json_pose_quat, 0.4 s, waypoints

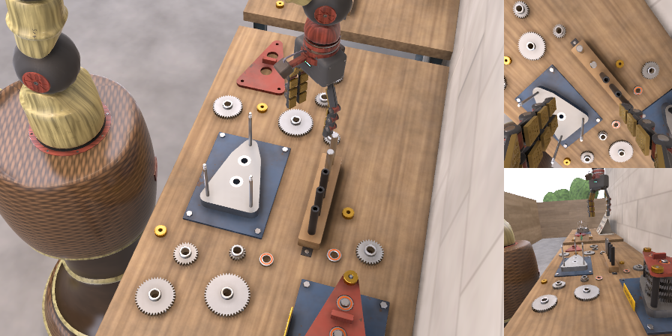R 556 -114 1125, -1 0 -100, 52 -85 0, 88. Camera 385 -898 2018, 4 59 -80, 100 -6 0
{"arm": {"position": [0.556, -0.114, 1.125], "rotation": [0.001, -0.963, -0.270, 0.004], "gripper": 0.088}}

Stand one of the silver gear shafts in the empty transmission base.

{"arm": {"position": [0.605, -0.100, 1.047], "rotation": [-0.002, -0.879, -0.477, -0.002], "gripper": 0.042}}
